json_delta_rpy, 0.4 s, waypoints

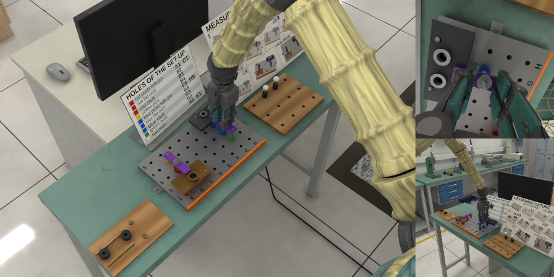R 657 -597 94, 0 0 -100, -94 33 0, 30. Camera 274 266 1212, 28 -54 -79, -91 -42 -3

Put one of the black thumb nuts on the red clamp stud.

{"arm": {"position": {"x": 5.4, "y": 16.9, "z": 27.2}, "rotation": {"roll": 0.0, "pitch": 0.0, "yaw": 5.0}}}
